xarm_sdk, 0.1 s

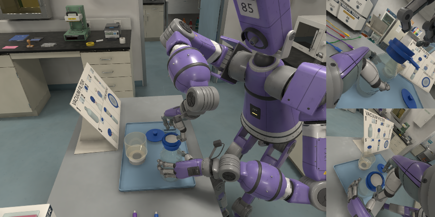R 460 -39 212, 0 0 -100, -2 -100 0, 31, tips 15 16 108, 15 80 109, 6 44 65, -10 42 58. L 465 -48 93, 1 -94 -34, -100 0 0, 77, tips 15 0 124, 21 -92 125, 4 -93 125, -12 -94 121. Base. Camera 819 422 712, -47 -69 -56, -82 57 0
right.set_servo_cartesian([460.2, -38.5, 211.6, -180.0, 0.0, -1.2])
right.set_gripper_position(277)
right.move_thumb(15.4, 16.1, 107.6)
right.move_index(15.4, 80.4, 109.1)
right.move_middle(6.5, 44.4, 65.0)
right.move_ring(-10.0, 41.9, 57.9)
left.set_servo_cartesian([465.1, -48.4, 92.7, -179.7, -69.9, -90.0])
left.set_gripper_position(684)
left.move_thumb(15.4, -0.3, 124.1)
left.move_index(20.8, -91.7, 125.3)
left.move_middle(4.0, -93.4, 125.1)
left.move_ring(-12.2, -93.6, 121.4)
base.move(0.0, 0.0, 0.0)

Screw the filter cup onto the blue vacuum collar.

right.set_servo_cartesian([460.2, -38.5, 225.6, -180.0, 0.0, -1.2])
right.set_gripper_position(270)
right.move_thumb(15.4, 15.1, 107.6)
right.move_index(15.3, 78.4, 108.3)
right.move_middle(6.5, 43.4, 72.0)
right.move_ring(-10.0, 40.9, 63.9)
left.set_servo_cartesian([465.3, -47.9, 92.7, -179.9, -70.0, -89.8])
left.set_gripper_position(552)
left.move_thumb(17.0, -34.3, 122.1)
left.move_index(20.1, -73.4, 125.5)
left.move_middle(3.9, -82.9, 125.3)
left.move_ring(-12.5, -89.3, 121.9)
base.move(-0.1, 0.2, 0.0)
